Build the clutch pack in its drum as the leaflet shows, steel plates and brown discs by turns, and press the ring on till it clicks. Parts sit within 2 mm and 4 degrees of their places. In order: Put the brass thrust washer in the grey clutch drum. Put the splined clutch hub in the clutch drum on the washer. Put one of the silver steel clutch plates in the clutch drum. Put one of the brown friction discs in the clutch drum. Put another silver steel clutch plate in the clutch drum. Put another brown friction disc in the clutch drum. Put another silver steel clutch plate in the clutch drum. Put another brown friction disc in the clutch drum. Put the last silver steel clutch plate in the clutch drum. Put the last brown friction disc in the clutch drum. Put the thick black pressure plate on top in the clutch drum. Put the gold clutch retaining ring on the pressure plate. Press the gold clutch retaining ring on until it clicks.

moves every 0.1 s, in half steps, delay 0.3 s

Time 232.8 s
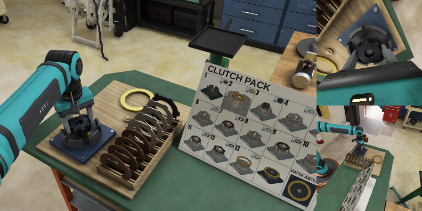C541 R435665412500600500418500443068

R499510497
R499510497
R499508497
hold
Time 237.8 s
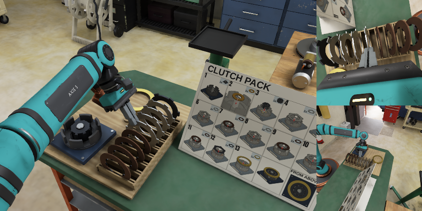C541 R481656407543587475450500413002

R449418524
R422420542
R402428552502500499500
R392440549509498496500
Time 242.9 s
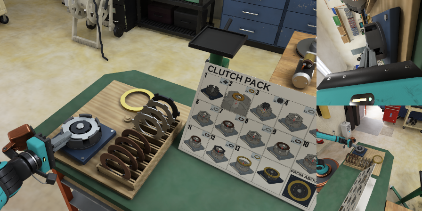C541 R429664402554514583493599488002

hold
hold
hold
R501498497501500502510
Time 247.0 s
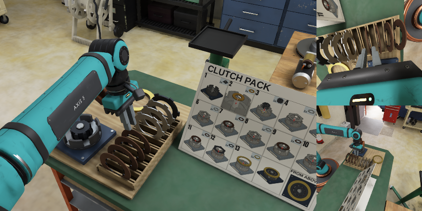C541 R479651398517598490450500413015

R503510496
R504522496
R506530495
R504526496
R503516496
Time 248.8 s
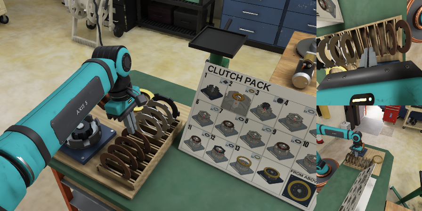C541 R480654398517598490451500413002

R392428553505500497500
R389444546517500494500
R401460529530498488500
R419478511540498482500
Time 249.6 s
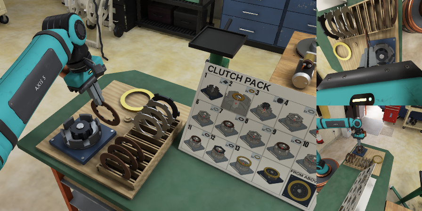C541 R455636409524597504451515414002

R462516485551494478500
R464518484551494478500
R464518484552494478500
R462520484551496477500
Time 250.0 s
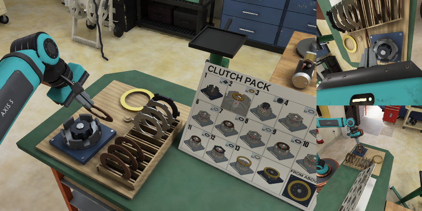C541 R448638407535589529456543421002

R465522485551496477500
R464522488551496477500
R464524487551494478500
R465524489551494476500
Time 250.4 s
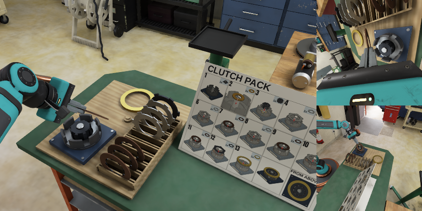C541 R442641405545573551465567435002

R463526490549494477500
R462528491549496476500
R464532494548496479500
R465536496546496479500
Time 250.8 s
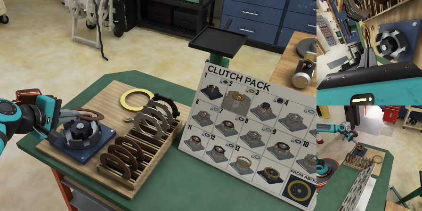C541 R437644404551551569476586455002

R471544497540494483500
R476552497531496486500
R483552497521496489500
R490546498
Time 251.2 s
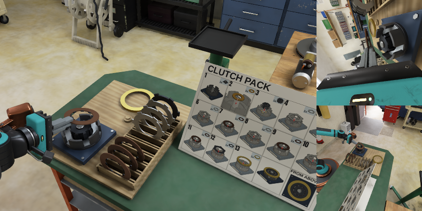C541 R432650403555527579487596477002

R496532498
hold
hold
hold
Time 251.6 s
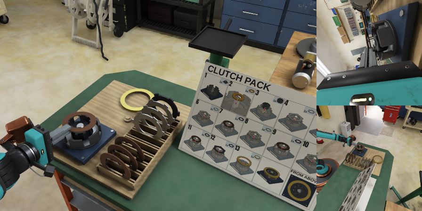C541 R429658403554515583492599488002

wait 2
R501500497
R501504497502498499500
R501508497
R499510498
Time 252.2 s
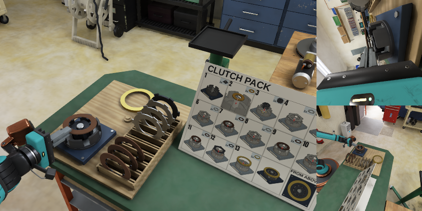C541 R429659403554514583492599488002

R498510497
R497508495
R497508492502500499500
R498508494505500497500
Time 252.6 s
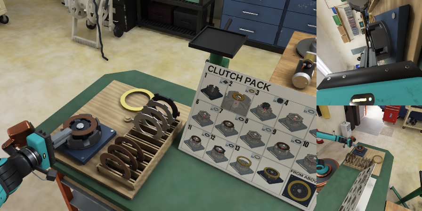C541 R429661403553514583493599488002

R498510494508500495500
R500510496510500494500
R500512496508500495500
R498514497502500499500
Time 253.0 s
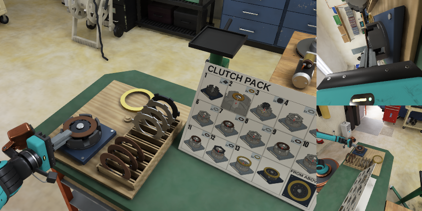C541 R429663403553512584494599490002

R499516498497500502500
R501516497492500505500
R502514499490500506500
hold
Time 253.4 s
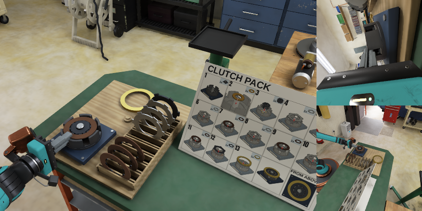C541 R429665403553508584496600493002

hold
hold
hold
hold
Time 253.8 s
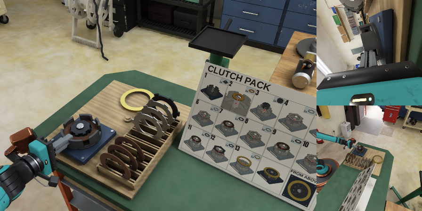C541 R429667403553513584493599489002

hold
hold
R501498497
hold
hold
R502498496500500500510
R501498497500500500507
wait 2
R497496492
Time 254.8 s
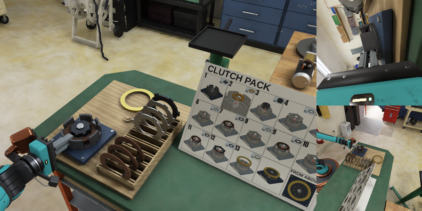C541 R429667403553514584493599488011

R488494474
R479486461498500501507
R474472453492502503500
R479454456484506505500
R492434474473508506500
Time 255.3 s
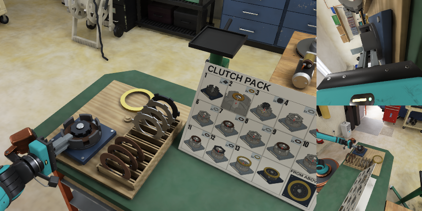C541 R429668402553514584493599488008

R511426494462510510500
R527430508454510513500
R545442517451510513500
R558458524449510514500
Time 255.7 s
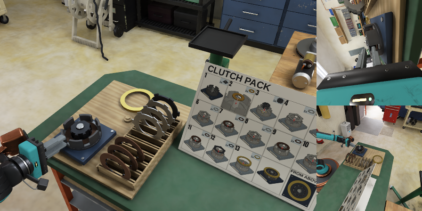C541 R426662396555520581491598482015

R569472527450510514500
R574480529448510513500
R577484528449512513500
R577484529449512513500
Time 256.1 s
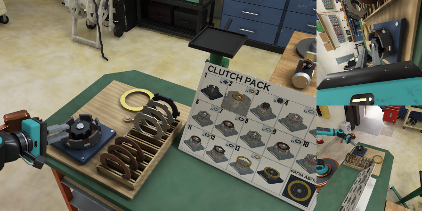C541 R431653398557542570483590460015

R578484529449512513500
R577486529449512512500
R578486528449512511500
R576486527449512512500
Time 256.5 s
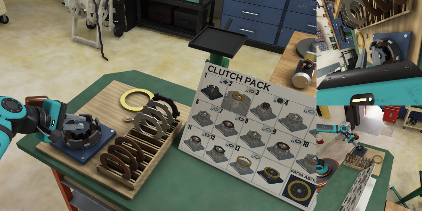C541 R443650403557563553474575439015

R577484528450512513500
R578484529449512512500
R579484528449514512500
R579486528449514511500
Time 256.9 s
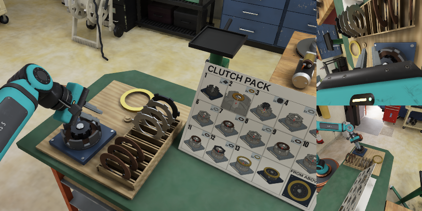C541 R455648408555578530466554423015

R580486527449514512500
R578488525453512511500
R571496522459510510500
R562510514467508508500
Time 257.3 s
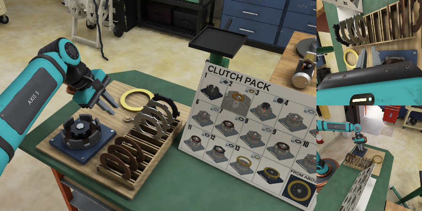C541 R467646412550587505458529414015

R551522505476506505500
R538528498485504501500
R524524495
hold
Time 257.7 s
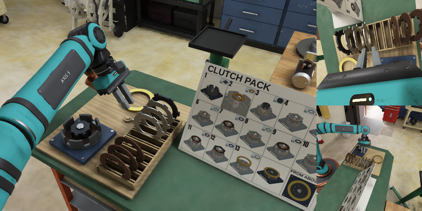C541 R478646417544588482452506412015

hold
hold
hold
hold
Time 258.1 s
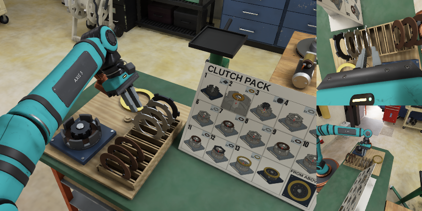C541 R483650417543587475451500413015

R508512493
R515526488
R518534486
R516530487
R510518492500500500500
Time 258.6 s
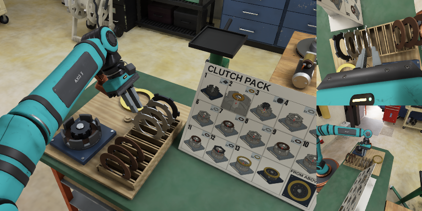C541 R483651417543587475451500413015

hold
hold
hold
R500498496500500500484
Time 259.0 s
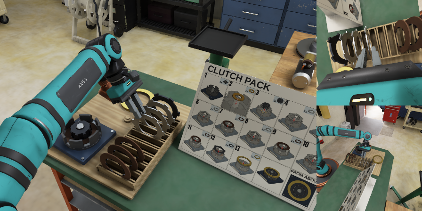C541 R485656415543587475450500413015

hold
hold
hold
R501484497
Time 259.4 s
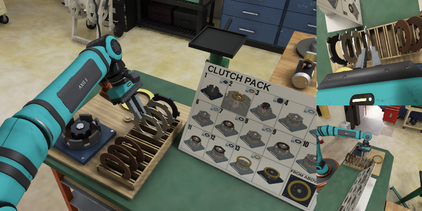C541 R486656415543587475450500413005

R501462497
R489438504
R464422518
R434418535
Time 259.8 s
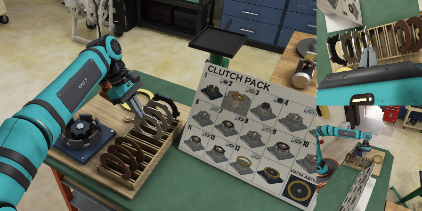C541 R486656415543587475450500413002

R410422551
R395432550504500499500
R389444541514498497500
R398458519528494493500
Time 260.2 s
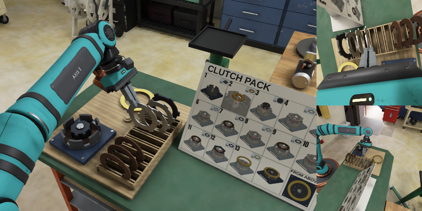C541 R480645418543587475451500413002

R413474498539490491500
R430490480545488489500
R441500469549488488500
R451508464551488488500
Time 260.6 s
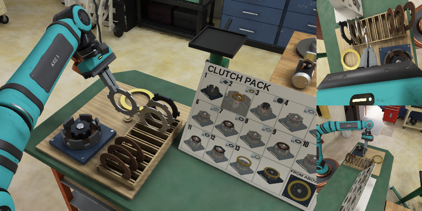C541 R464637425545587482452507413002

R455510463551488489500
R458512461551488487500
R459512463551488488500
R459514462550488487500
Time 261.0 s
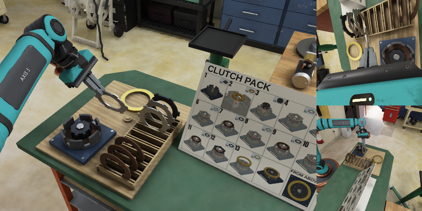C541 R454637421552585507458532415002

R460516464550488487500
R461516463551488488500
R460518465550488487500
R461520466551488488500
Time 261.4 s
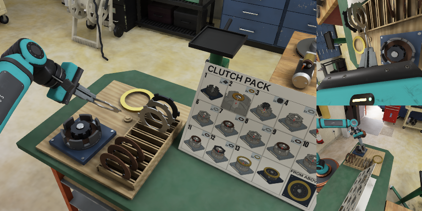C541 R448639416556577532466556424002

R459520466550488486500
R461522467551488488500
R459522467550488487500
R461524469551486488500
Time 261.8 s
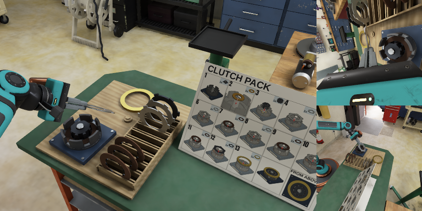C541 R442642411558561553475576440002

R461526470549486487500
R461530474548488488500
R462536475543488489500
R467544479538490491500
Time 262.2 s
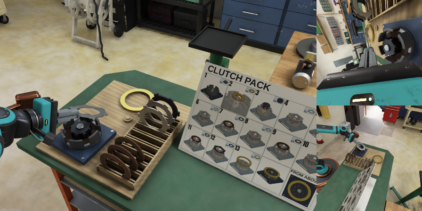C541 R436646407558540571483591462002

R475552483528492494500
R483552489519494494500
R492544494
R498530497
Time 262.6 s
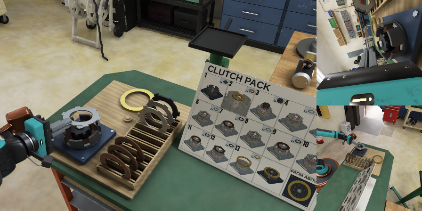C541 R431652403555520581490598482002

hold
hold
hold
hold
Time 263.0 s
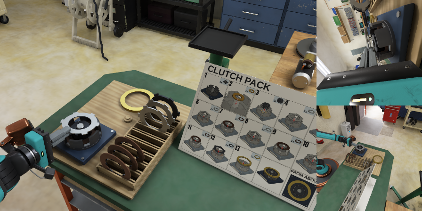C541 R429659403554514583493599488002

hold
R499500496503500500500
R498502497
R497506495
R498508497
R500512496
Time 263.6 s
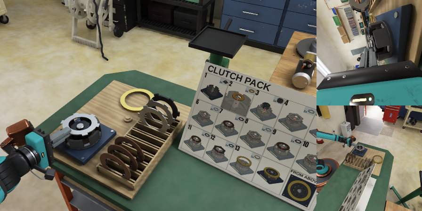C541 R429659403554514583493599488002

R501512497
R501512497
R499512498
R499514498
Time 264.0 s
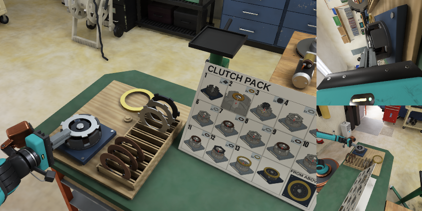C541 R429661402554514583492599488002

R499514498
R501514497
R501514497
R501510497
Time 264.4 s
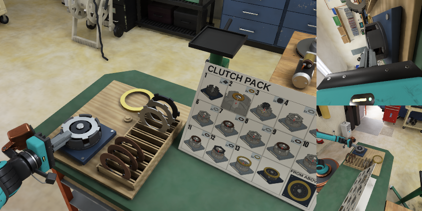C541 R429663402554514583492599489002

hold
hold
hold
hold
